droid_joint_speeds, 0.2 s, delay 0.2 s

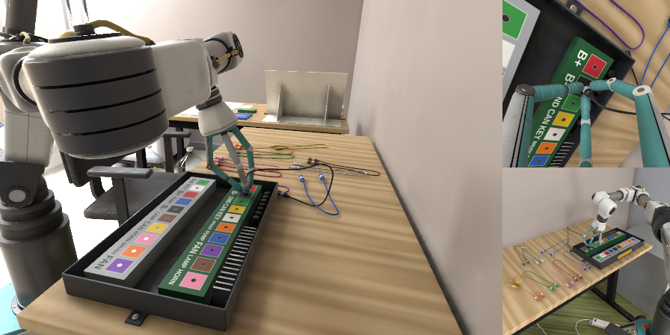R joints 108 80 -84 134 -106 93 -86, 473 -320 54, 33 -17 -93, 70 -62 36, 11, tips 0 -11 197, 11 6 199, -12 6 199. Torso joints 151. Base. Camera 187 -887 346, 44 82 -36, 89 -46 2

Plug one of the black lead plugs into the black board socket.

[0.14, -0.01, 0.18, -0.17, 0.32, 0.14, -0.08, 0.92, 0.000, -0.005, 0.003, 0.006, 0.004, 0.000, -0.005, 0.002, 0.000, 0.000, 0.000, 0.000, 0.00]
